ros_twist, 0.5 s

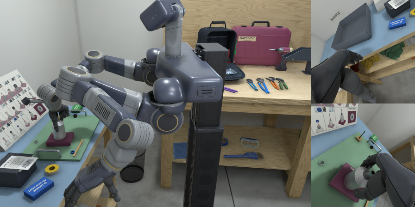R 546 -149 105, 0 0 -100, 8 -100 0, 59, tips 14 10 125, 24 84 125, 6 83 126, -10 42 58, -22 41 52. L 296 407 182, 0 0 -100, -100 0 0, 96, tips 15 12 123, 21 -106 124, 4 -106 125, -13 -107 122, -28 -104 102. Base. Camera 180 923 699, -8 -90 -42, -100 9 1

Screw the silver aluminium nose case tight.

right_twist: {linear: {x: 0.000, y: -0.001, z: -0.001}, angular: {x: 0.01, y: 0.00, z: 2.00}}
right_gripper: {position: 0.059}
right_thumb: {thumb_x: 0.002, thumb_y: 0.000, thumb_z: 0.000}
right_index: {index_x: 0.000, index_y: 0.000, index_z: 0.000}
right_middle: {middle_x: 0.000, middle_y: 0.000, middle_z: 0.000}
right_ring: {ring_x: 0.000, ring_y: -0.002, ring_z: 0.011}
right_little: {little_x: 0.000, little_y: -0.001, little_z: 0.005}
left_twist: {linear: {x: 0.000, y: -0.001, z: 0.000}, angular: {x: 0.00, y: 0.00, z: 0.00}}
left_gripper: {position: 0.096}
left_thumb: {thumb_x: 0.000, thumb_y: 0.000, thumb_z: 0.000}
left_index: {index_x: 0.000, index_y: 0.000, index_z: 0.000}
left_middle: {middle_x: 0.000, middle_y: 0.000, middle_z: 0.000}
left_ring: {ring_x: 0.000, ring_y: 0.000, ring_z: 0.000}
left_little: {little_x: 0.000, little_y: 0.000, little_z: 0.000}
cmd_vel: {linear: {x: 0.000, y: 0.000}, angular: {z: 0.000}}
